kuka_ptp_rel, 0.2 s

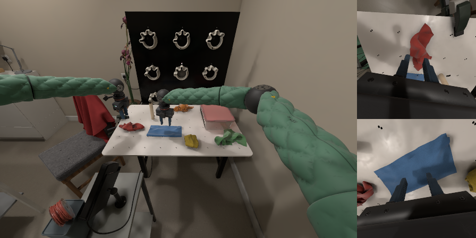R joints 89 11 -103 76 -88 77 79, 857 120 69, 0 -1 -100, -23 -97 1, 48. L joints 105 51 -118 90 -81 73 117, 857 396 131, 0 0 -100, 99 -15 0, 33. Torso joints 643. Base. Head 2 36. Camera 154 8 637, 80 3 -60, 4 -100 0

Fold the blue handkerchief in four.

R: PTP_REL {A1 -0.31, A2 -0.41, A3 0.27, A4 -0.20, A5 -0.04, A6 -0.18, A7 -6.77}
L: PTP_REL {A1 -0.02, A2 0.60, A3 0.12, A4 -0.30, A5 -0.01, A6 0.26, A7 -1.69}
